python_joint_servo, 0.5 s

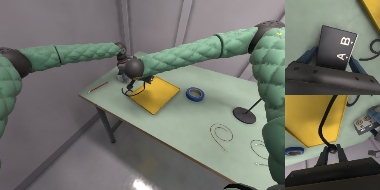R joints 99 33 -106 126 -128 102 -48, 698 -93 980, 60 -35 -72, 60 79 11, 28. L joints 90 26 -100 82 97 -75 130, 883 35 877, -3 -13 -99, -97 25 0, 98. Torso joints 636. Camera 147 -9 1398, 71 -7 -70, -10 -99 0
right.servo_j([1.724, 0.575, -1.843, 2.195, -2.229, 1.774, -0.837])
right.gripper.move(0.028)
left.servo_j([1.572, 0.457, -1.749, 1.435, 1.690, -1.303, 2.268])
left.gripper.move(0.098)
torso.move(0.636)

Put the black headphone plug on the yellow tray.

right.servo_j([1.667, 0.562, -1.952, 2.160, -2.315, 1.755, -0.865])
right.gripper.move(0.000)
left.servo_j([1.663, 0.476, -1.725, 1.461, 1.757, -1.377, 2.274])
